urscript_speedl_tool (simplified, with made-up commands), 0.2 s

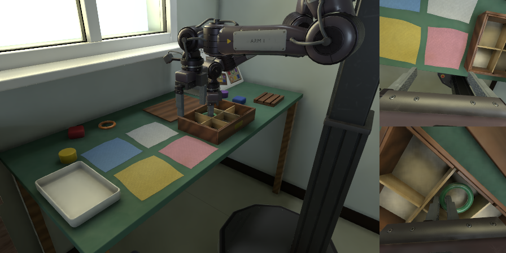R 89 448 981, 1 100 0, -8 0 100, 14. L 7 302 744, 0 100 0, 59 0 81, 110. Base. Camera 482, 0 45 89, 100 0 0

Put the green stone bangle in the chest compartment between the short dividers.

right: speedl(in_tool([0.000, 0.001, 0.037, 0.00, 0.00, 0.00]), a=5)
right: rq_move(233)
left: speedl(in_tool([0.000, 0.000, 0.000, 0.00, 0.00, 0.00]), a=5)
left: rq_move(0)
set_base([0.000, 0.000, 0.00])
